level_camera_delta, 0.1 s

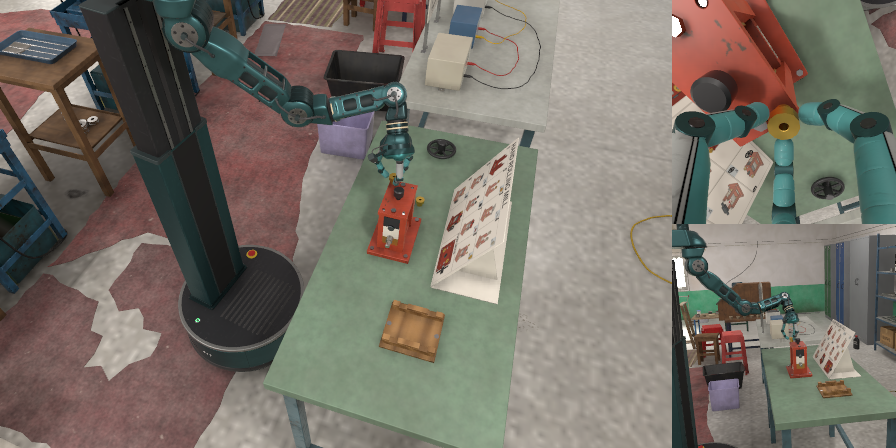R 148 1023 1089, -1 100 1, -14 -1 99, 30, tips 0 -24 152, 20 12 151, -20 12 152. Base. Camera 1233, -2 75 66, 100 2 0

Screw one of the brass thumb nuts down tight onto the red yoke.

R500501500500447499502t500499500i501501501m498501500 B500500500
